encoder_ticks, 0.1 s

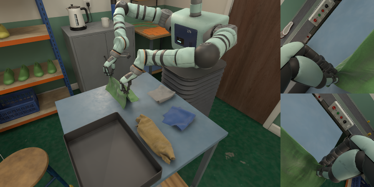R joints 108 53 -109 104 69 -59 107, 580 -124 86, 3 -1 -100, 100 7 3, 0, tips 12 31 105, 17 43 106, 1 41 105. L joints 94 48 -88 102 71 -77 106, 573 75 86, 3 -1 -100, -100 7 -3, 0, tips 13 -30 105, 18 -41 105, 5 -42 105. Torso joints 202. Base. Camera 854 686 576, -41 -68 -60, -85 52 -1
3278,2656,811,3237,2830,1380,3260,0,12,31,105,17,43,106,1,41,105,3123,2595,1047,3214,2859,1175,3260,0,13,-30,105,18,-41,105,5,-42,105,202,0,0,2048

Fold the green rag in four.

3295,2659,819,3211,2862,1387,3219,1,16,60,91,16,24,96,4,33,100,3140,2594,1060,3185,2879,1181,3225,0,16,-60,91,15,-23,95,4,-32,100,202,0,0,2048
